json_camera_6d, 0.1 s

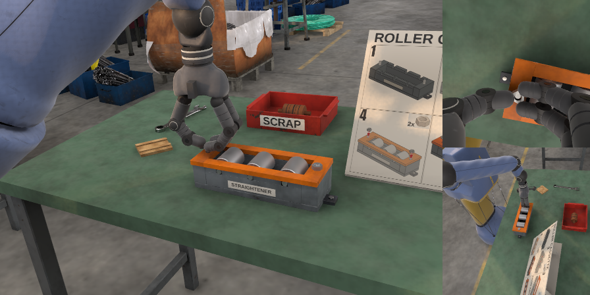R -29 -1 915, 8 90 42, 94 7 -33, 3, tips 0 -14 158, 15 12 160, -15 11 160. Base. Camera 1306, -8 -90 -42
{"arm": {"position": [-0.029, -0.001, 0.915], "rotation": [0.331, -0.422, 0.844, 0.940, 0.068, -0.334], "gripper": 0.003, "thumb": [0.000, -0.014, 0.158], "index": [0.015, 0.012, 0.160], "middle": [-0.015, 0.011, 0.160]}, "base": [0.000, 0.000, 0.000]}

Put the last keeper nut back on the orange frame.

{"arm": {"position": [-0.028, -0.001, 0.918], "rotation": [0.679, -0.358, 0.641, 0.730, 0.233, -0.643], "gripper": 0.000, "thumb": [0.000, -0.010, 0.157], "index": [0.015, 0.008, 0.158], "middle": [-0.015, 0.008, 0.158]}, "base": [0.000, 0.000, 0.000]}
